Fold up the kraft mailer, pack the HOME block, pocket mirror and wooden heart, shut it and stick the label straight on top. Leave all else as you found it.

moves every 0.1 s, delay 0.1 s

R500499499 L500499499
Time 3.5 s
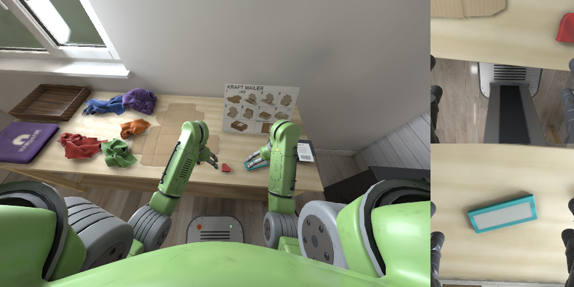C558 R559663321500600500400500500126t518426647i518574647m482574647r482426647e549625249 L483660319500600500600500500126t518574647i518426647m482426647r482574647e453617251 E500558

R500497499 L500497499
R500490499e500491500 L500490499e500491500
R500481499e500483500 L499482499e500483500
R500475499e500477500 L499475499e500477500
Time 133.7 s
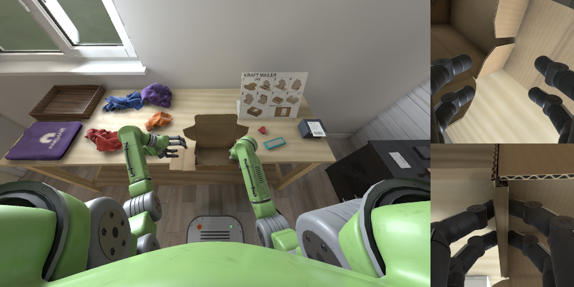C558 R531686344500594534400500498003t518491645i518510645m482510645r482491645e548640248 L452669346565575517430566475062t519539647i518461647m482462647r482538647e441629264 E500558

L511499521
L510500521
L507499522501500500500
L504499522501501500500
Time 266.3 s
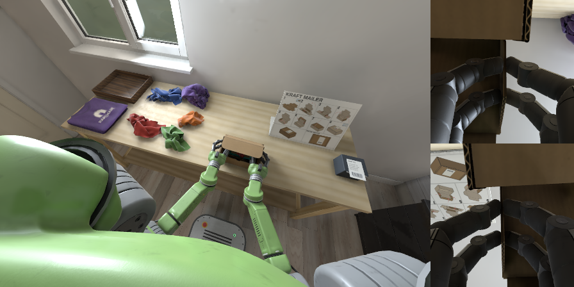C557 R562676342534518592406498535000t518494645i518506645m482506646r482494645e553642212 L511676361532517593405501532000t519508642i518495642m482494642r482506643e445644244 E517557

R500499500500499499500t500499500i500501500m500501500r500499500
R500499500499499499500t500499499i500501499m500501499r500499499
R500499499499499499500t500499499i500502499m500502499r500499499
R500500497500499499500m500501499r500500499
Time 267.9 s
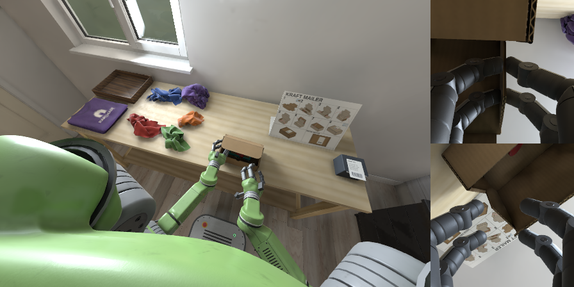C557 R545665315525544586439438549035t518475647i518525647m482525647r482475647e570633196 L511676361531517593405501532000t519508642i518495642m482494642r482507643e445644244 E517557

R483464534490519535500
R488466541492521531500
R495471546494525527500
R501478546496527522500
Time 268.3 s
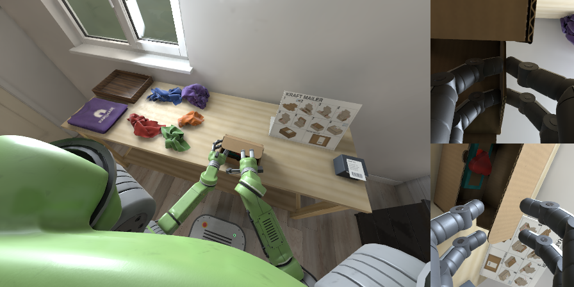C557 R538652328519565574491427567035t518475647i518525647m482525647r482474647e556636215 L511676361531517593405501532000t519508642i518495642m482494642r482506643e445644244 E517557

R502492530498518513500
R501505511 Lt500483491i500524485m500527482r500474483
R501512500500501500500 Lt500494497i500509496m500510495r500490495
R501512499 L500500499500501500500t500501500i500499500m500500501r500500501
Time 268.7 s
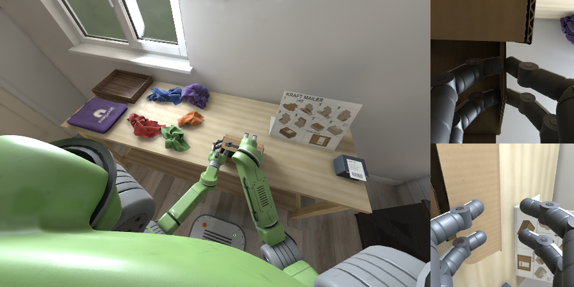C557 R538648340522572565525431568035t518475647i518525647m482525647r482474647e548634233 L511676360532517593405501532000t519508643i518495642m482494642r482506643e445644244 E517557

R501513500 Lm500499500r500501500
R501513501 Lt500501500i500498500m500499500r500501500
R500508501 Lt500501499m500498499r500501499
R500503500 L500499500500501501500t500502500i500497500m500497500r500502500
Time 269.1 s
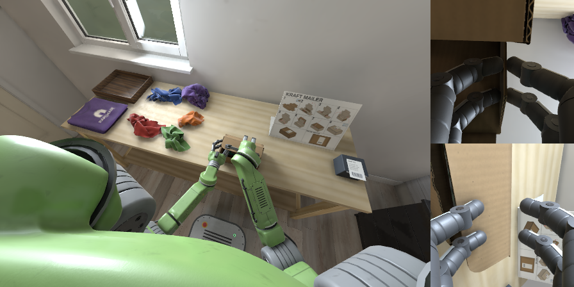C557 R539653341523572566524431568034t518475647i518525647m482525647r482474647e549636232 L511676361532517593406501533001t518510643i518493643m482492643r482509644e445644244 E517557

Lt500502500i500498500r500502500
Rt500499500 Lm500499500
Lt500503501i500494501m500495501r500505501
Lt500504503i500492503m500493503r500507502
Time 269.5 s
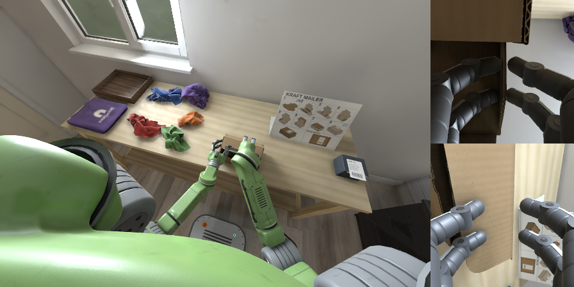C557 R539654341523572566524431568034t518475647i518525647m482525647r482474647e549636232 L511676361533518593406500534005t518513643i518491643m482490643r482511644e445644243 E517557

Rt500498500 Lt500505503i500492503m500493503r500507502
Lt500504502i500494503m500495502r500505502
R499500500 Lt500503501m500497501r500503501
R499501500t501498501 Li500498501m500498501
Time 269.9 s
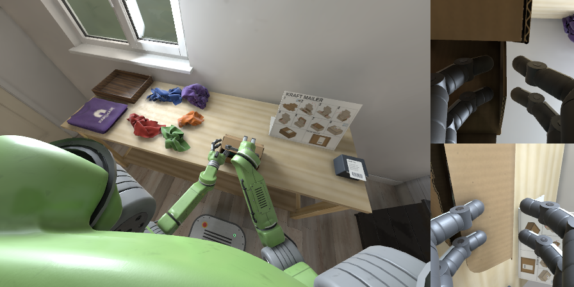C557 R539654341523572566524431568035t518475646i518525647m482525647r482474647e549636232 L511676361533518593406500534019t519518646i518483646m482483646r482518646e445644244 E517557

hold
Lt500501500i500499500m500499500
Li500499500m500499500
hold
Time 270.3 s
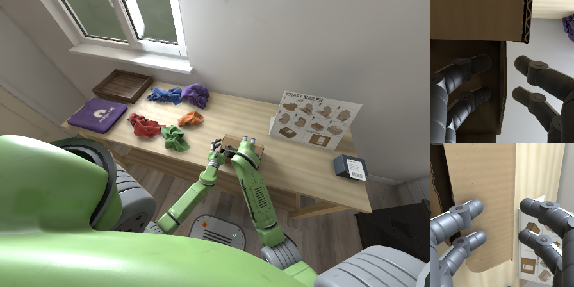C557 R538654341523572566524431568035t519474647i518525647m482525647r482474647e548636232 L511676361533518593406500534023t519520647i518480647m482480647r482519646e445644244 E517557

Rt500499500
L499500499
L499500499501500500500
Rt499499500
L500499500500501501500
L500499500500501501500
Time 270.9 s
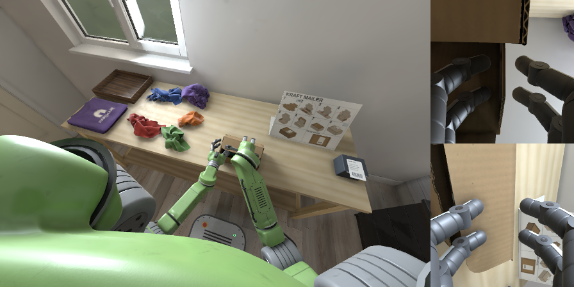C557 R538654341523572566524431568035t519474647i518525647m482525647r482474647e548636232 L510676361533517593406500534023t519520647i518480647m482480647r482519646e445644243 E517557

L497498493t500502500i500498500m500498500r500503500
L494496482
L491496474
L490495472
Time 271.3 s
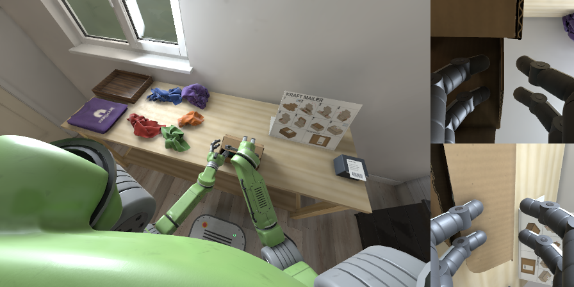C557 R538654341523572566524431568035t518474646i518525647m482525647r482474647e548636232 L509675357534517593406499534026t519521647i518479647m482479647r482521646e443643241 E517557

L484497474497496501500t500505500i500494500m500494500r500505500
L473504476491488504500t500511500i500489500m500489500r500511500
Rt500500501 L465510479484481505500t500515500i500484500m500484500r500515500
L461513482479477505500t500517500i500482500m500482500r500518500
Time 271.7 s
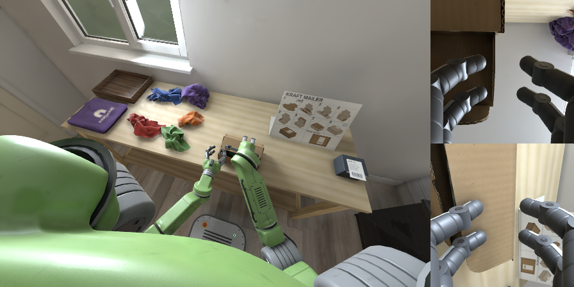C557 R538654341523572566524431568035t518474646i518525647m482525647r482474647e549636232 L501675347526524594404498527037t519527647i518474647m482474647r482526646e433640235 E517557

Rt501500501 L462512486474474502500t500518500i500482500m500482500r500518500
L466509492471472498500t500518500i500481500m500482500r500519500
L473506500469472494500r500513500
Rt500499500 L480503509468473490500
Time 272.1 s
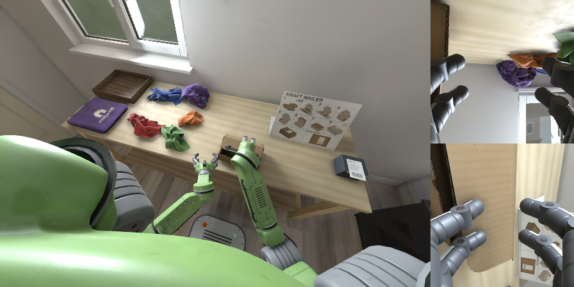C557 R539654341523572566524431568035t519475647i518525647m482525647r482474647e549636232 L484681341493556582400500492080t519549647i518452647m482453647r482548647e433638237 E517557

L487499516469474486500
L493497522470475483500
L499495528470476480500m500499500
Rt500498499 L503494533471478477500
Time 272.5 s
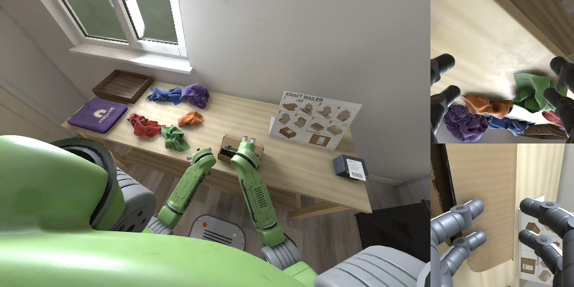C557 R538654341523572566524431568035t519475647i518525647m482525647r482474647e548636232 L478683345483588545411506455094t519555647i518445647m482446647r482555647e451641250 E517557

L507495536473479475500
L511497538474479473500
L515499537475480472500
L518502535476481470500
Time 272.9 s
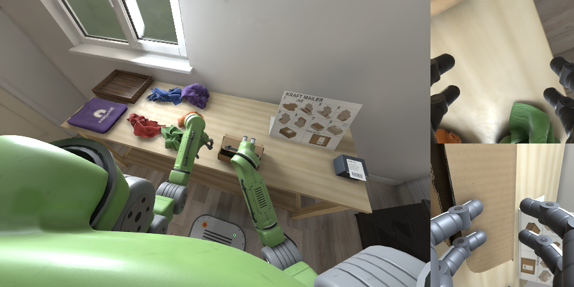C557 R538654341523572566524431568035t519474646i518525647m482525647r482474647e548636232 L482683358510599504433510427094t519555647i518445647m482445647r482555647e460634281 E517557

Rt499499501 L521508533476481469500
L523514530477480469500
L518513521483484476500
Rt500500501 L508506510493491488500
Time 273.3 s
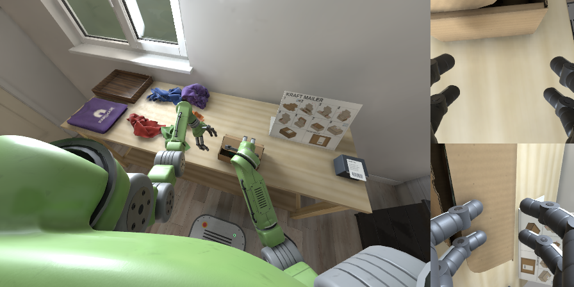C557 R538654341523572566524431568036t518474646i518525647m482525647r482474647e549636231 L492686371553582479459503409094t519555647i518445647m482445647r482555647e457623308 E517557

hold
hold
hold
hold
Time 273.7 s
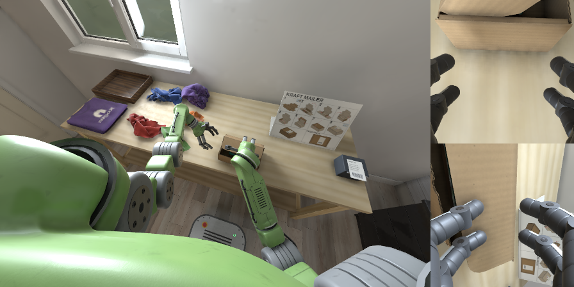C557 R538654341523572566524431568035t518475647i518525647m482525647r482474647e549636231 L495687373563574478466500406094t519555647i518445647m482445647r482555647e455621312 E517557

hold
L501501500
Rt501499500
L501499499
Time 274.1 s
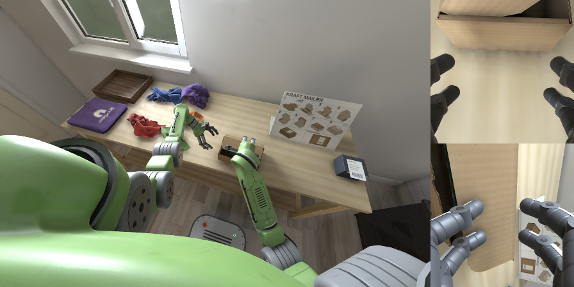C557 R538654341523572565524431568035t518475647i518525647m482525647r482474647e549636231 L495687374563574478466501406094t519555647i518445647m482445647r482555647e455621312 E517557

Rt501499499
hold
hold
Rt499500500 Lt500508499i500493499m500492499r500508499
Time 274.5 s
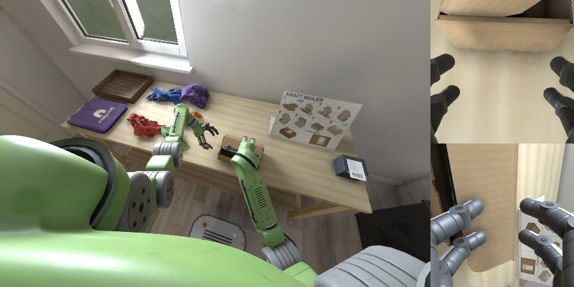C557 R538654341523572566524431568035t519475646i518525647m482525647r482474647e549636231 L495687374563574478466501406094t519555647i518445647m482445647r482555647e455621313 E517557

Lt500523495i500477495m500476495r500524495
Lt500537487i500462487m500462487r500538487
Rt500499501 Lt500536482i500461483m500462483r500538483
Lm500474486r500526486
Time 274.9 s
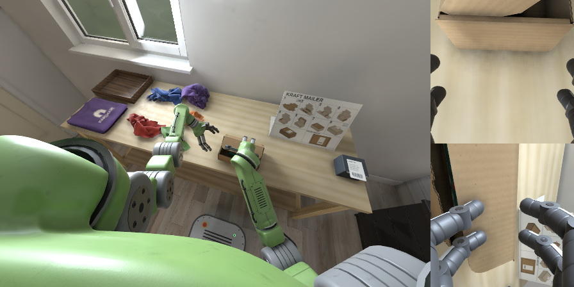C557 R538654341523572566524431568034t518475646i518525647m482525647r482474647e549636231 L495687374563574478467501406126t519578642i518424643m482424643r482576643e456621312 E517557

Lt500511492i500488492
Lt500506495
Lt500502497m500499499
L502501499t500498501i500502501m500502502r500498502
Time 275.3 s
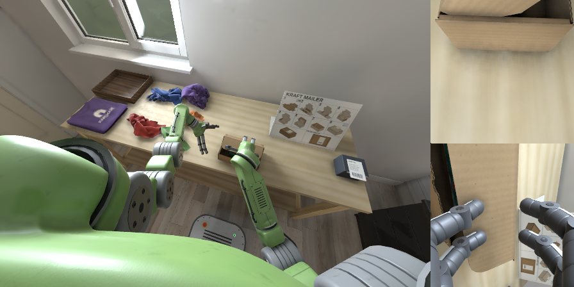C557 R538654341523572566524431568034t518475647i518525647m482525647r482474647e549636231 L495687374563574478467501406126t519601628i518398629m482398629r482602629e456621313 E517557

L507508496t500497501i500504503m500505503r500495503
L513516493t500498501i500502501m500502501r500498501
Rt500498501 L516519491t500498502i500504503m500504503r500496503
L517519491t500500501i500500499m500500499r500500499
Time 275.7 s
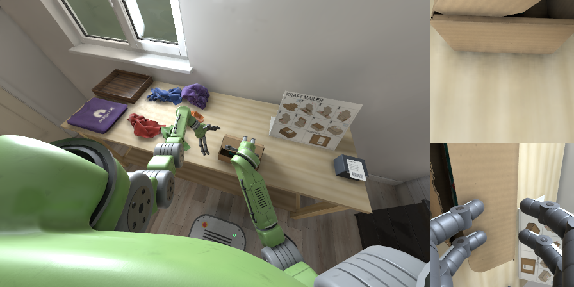C557 R538654341523572565524431568034t518475647i518525647m482525647r482474647e549636231 L498691373563574478466501406126t519598629i518401631m482401631r482599631e457622312 E517557

L519516491e508509497
Rt500498500 L521512492t500497503i500501500m500501500r500499500
L518506493i500502501m500502501r500498501
L513500495t500492505i500509506m500508506r500491506
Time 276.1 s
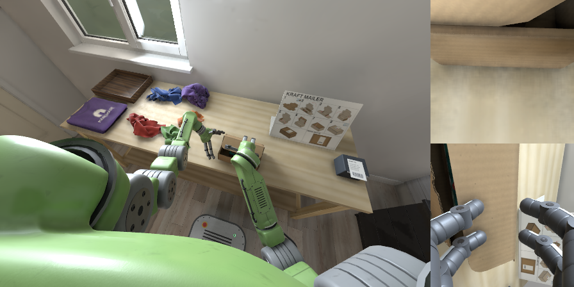C557 R538654341523572566524431568035t518475647i518525647m482525647r482474647e548636232 L505698369563574478466500406126t519597630i518403632m482403632r482596632e460624311 E517557

L510498495t500498501i500502501m500502501r500498501
L508498496
L505499497
L502499498
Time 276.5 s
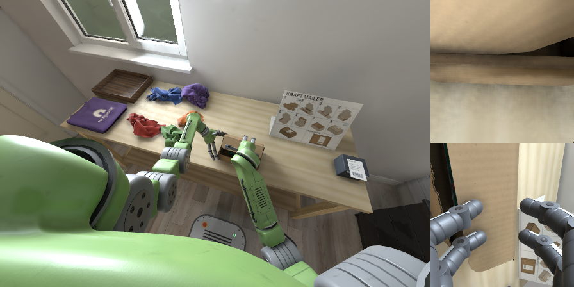C557 R538654341523572566524431568036t518474647i518525647m482525647r482474647e548636232 L510698368563574478466501406126t519593634i518407635m482407634r482593635e462625309 E517557

Rt500499500
Rt500499500 Lt500498502m500503502r500497502
Rt500500499 Lt500492506m500509506r500491506
Rt500501500 Lt500488509m500512509r500488509
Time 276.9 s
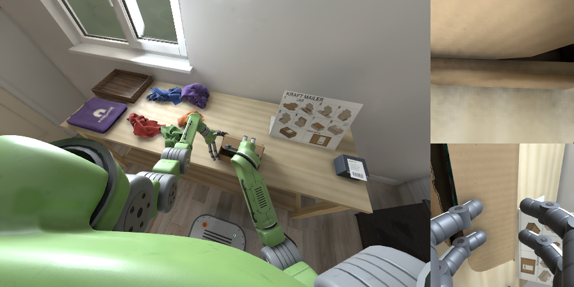C557 R538654341523572566524431568036t518474647i518525647m482525647r482474647e548636232 L511698367563574478467501406126t519593633i518406634m482406634r482594634e462626309 E517557

Lt500501499m500511508r500488508
Rt500500501 Lm500512507r500488507
Lt500495502i500509506m500508503r500493503
Li500510506m500506502r500494502
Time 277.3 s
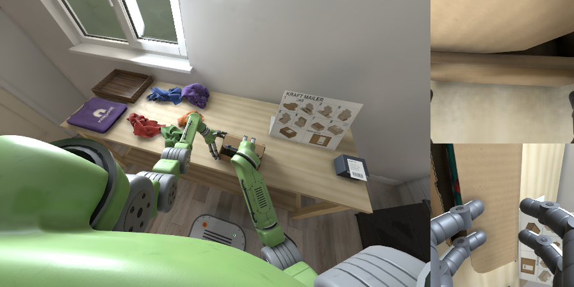C557 R538654341523572566524431568034t518475646i518525647m482525647r482474647e548636232 L511698368563574478466501406126t519590636i518406634m482419643r482580643e462626309 E517557

Rt500499500 Lt500490506i500512506m500505501r500495501
Lt500489506i500516508m500510504r500490504
Lt500488506i500516508m500512504r500489504
Rt500498500 Lt500487506i500518509m500512504r500489504
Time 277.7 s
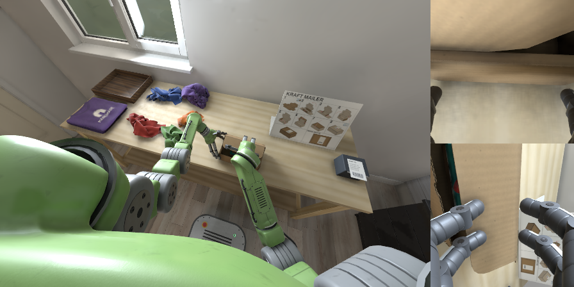C557 R538654341523572565524431568034t518475646i518525647m482525647r482474647e549636232 L511698368563574478467501406126t519583640i518411636m482427646r482572646e462626309 E517557

Lt500487506i500520510m500509503r500491503
Lt500487506i500522510m500508502r500492502
Lt500486506i500524511m500507502r500493502
R501500500t500499501 Li500525510m500507501r500493501
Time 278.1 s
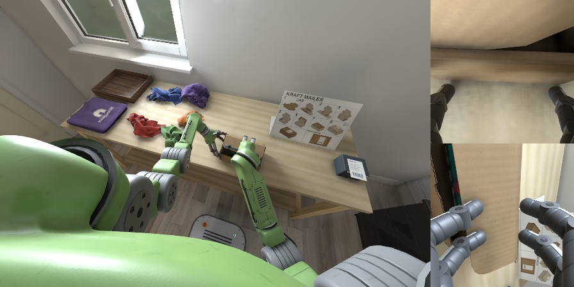C557 R538654341523572566524431568035t518474646i518525647m482525647r482474647e549636232 L510698368563574478466501406126t519581642i518411637m482440650r482560650e462625309 E517557

R502503502497500501500 Lt500485506i500526511m500506501r500493501
R503506504494500502500 Lt500484506i500528511m500506501r500493501
R503509506492500503500 Lm500505501
R503511507491500503500 Lt500489504i500522509m500495499r500505499
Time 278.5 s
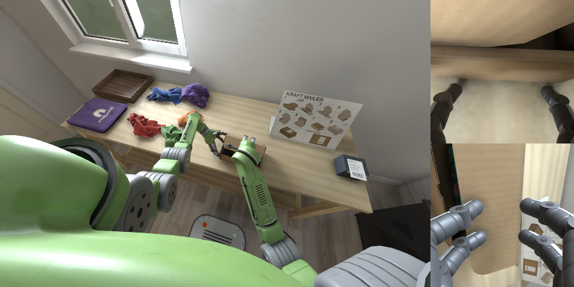C557 R539655342522575562525434571035t518474647i518525647m482525647r482474647e548635234 L510697368563574478467501406126t519581643i518411637m482448651r482552651e462625309 E517557

R504512508492500503500 Lt500493503i500517508m500488498r500512498
R504512508493500503500 Lt500495502i500513507m500484497r500516497
R503514505 Lt500497502i500511506m500485496r500515496
R501517503500500500500t500500499i500502501 Lt500498501i500509505m500488496r500512496
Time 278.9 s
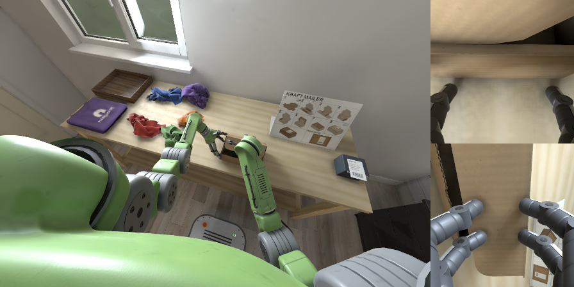C557 R540659345518583553528444578034t518474647i518524646m482524646r482475646e547634241 L511698368564574479467501406126t519581643i518411637m482439650r482561650e462626309 E517557

R500519500504500498500t500501499i500504502 Li500508505m500491497r500509497
R499519497507500497500i500506503 Lt500497502i500516510r500506498
R498518494509500497500i500507503 Li500519511m500497499
R497517493510500496500i500509504 Lt500497502i500523512
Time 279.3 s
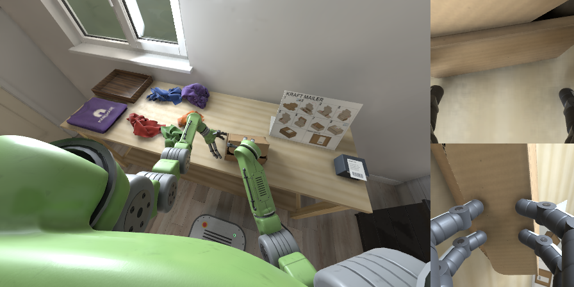C557 R540665345520580557527439575030t518474646i518521644m482525647r482475646e547636237 L510697368564574479468501405126t519578644i518411638m482427646r482573646e462626309 E517557

R497517493511500495500i500510504 Li500525512m500499500r500501500
R497518494511500496500i500510504 Li500527512
R498518494511500496500i500510504 Li500528511
R498516495511500496500 Li500529511
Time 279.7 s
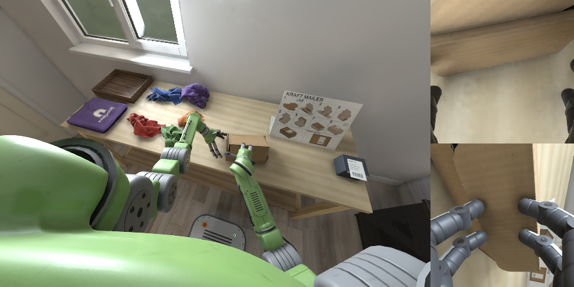C557 R539672343524569569524427564033t518475646i518524646m482525647r482475646e550639228 L510697369564574480468501405126t519575646i518415642m482425646r482575646e462626309 E517557

R498511497507500497500i500508503 Li500530511
Ri500507502 Li500532510
Li500533510
Ri500505502 Li500534510
